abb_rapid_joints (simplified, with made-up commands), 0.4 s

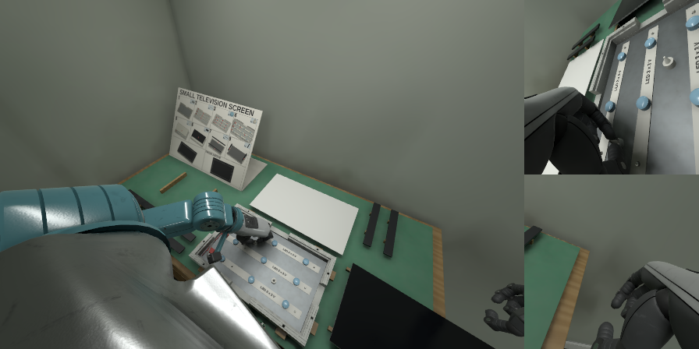R joints 66 55 -78 112 34 -58 80, 529 -210 80, 8 23 -97, 99 -13 5, 13, tips 18 28 106, 17 67 107, 6 44 75. L joints -25 45 0 141 30 -62 0, 308 268 15, 6 12 -99, -84 54 2, 1, tips 17 -33 107, 19 -56 108, 6 -44 66. Torso joints 314. Base. Head 45 43. Camera 124 58 555, 52 51 -69, 71 -71 0
T_ROB_R: MoveAbsJ [66.5,55.1,-78.3,112.4,33.8,-58.2,80.5], v10, fine, tool0;
T_ROB_R: g_MoveTo 12.5;
T_ROB_R: Set_thumb [17.6,27.6,106.5];
T_ROB_R: Set_index [17.5,66.6,107.4];
T_ROB_R: Set_middle [6.3,43.7,74.6];
T_ROB_L: MoveAbsJ [-24.8,45.4,-0.1,141.0,29.8,-61.7,0.3], v10, fine, tool0;
T_ROB_L: g_MoveTo 1.5;
T_ROB_L: Set_thumb [17.1,-33.5,106.7];
T_ROB_L: Set_index [18.9,-56.1,107.6];
T_ROB_L: Set_middle [6.2,-43.8,66.3];
Set_torso [314.1];
Set_base [0.0,0.0,0.0];
Set_head [44.9,43.3];

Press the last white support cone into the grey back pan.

T_ROB_R: MoveAbsJ [66.6,54.9,-78.3,112.0,34.1,-58.1,80.2], v10, fine, tool0;
T_ROB_R: g_MoveTo 12.7;
T_ROB_R: Set_thumb [18.4,27.1,106.5];
T_ROB_R: Set_index [17.4,66.6,107.4];
T_ROB_R: Set_middle [6.3,43.7,74.7];
T_ROB_L: MoveAbsJ [-24.6,44.5,-1.8,138.3,28.8,-59.5,-0.8], v30, fine, tool0;
T_ROB_L: g_MoveTo 0.0;
T_ROB_L: Set_thumb [19.1,-45.0,100.5];
T_ROB_L: Set_index [20.9,-45.9,101.5];
T_ROB_L: Set_middle [6.2,-44.8,64.8];
Set_base [0.0,0.1,0.0];
